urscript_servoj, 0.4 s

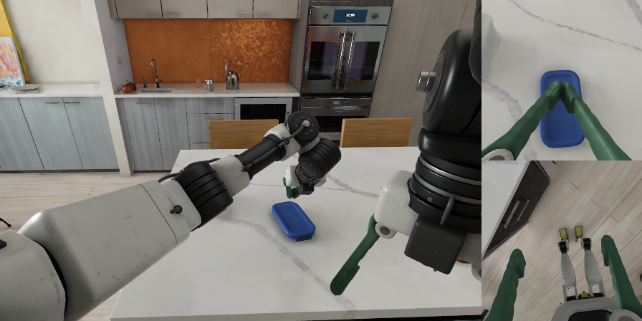R joints 162 -6 -106 95 -63 45 -164, 430 60 288, 0 0 -100, 0 -100 0, 124. L joints 96 21 -39 49 -84 -78 137, 803 429 110, 40 48 -78, 73 -69 -5, 0. Torso joints 485. Camera 173 63 572, 66 61 -44, 68 -73 0
servoj([2.8345, -0.1043, -1.8523, 1.6600, -1.0918, 0.7862, -2.8707]) # right
rq_move(0) # right
servoj([1.6758, 0.3585, -0.6735, 0.8622, -1.4623, -1.3670, 2.3974]) # left
rq_move(255) # left
set_torso([0.485])

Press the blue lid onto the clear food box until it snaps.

servoj([2.8343, -0.1053, -1.8527, 1.6588, -1.0918, 0.7867, -2.8713]) # right
servoj([1.6579, 0.3347, -0.6313, 0.8474, -1.4352, -1.4294, 2.4021]) # left
rq_move(173) # left
